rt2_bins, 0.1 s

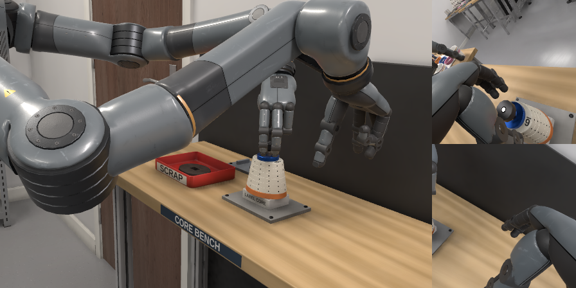R 664 -272 1024, -5 16 -99, 93 36 1, 94, tips 17 -9 123, 29 102 125, 6 102 124, -13 40 67. L 617 -75 992, -1 0 -100, 32 95 0, 68, tips 17 -4 123, 27 -89 124, 6 -89 125, -13 -40 66. Base. Camera 289 -868 1210, 26 93 -25, 96 -26 2

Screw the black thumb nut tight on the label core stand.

0 128 128 128 128 128 128 5 128 128 128 128 128 128 128 128 128 128 128 128 127 131 137 130 127 130 73 128 128 128 128 128 128 128 128 128 128 128 128 128 128 128
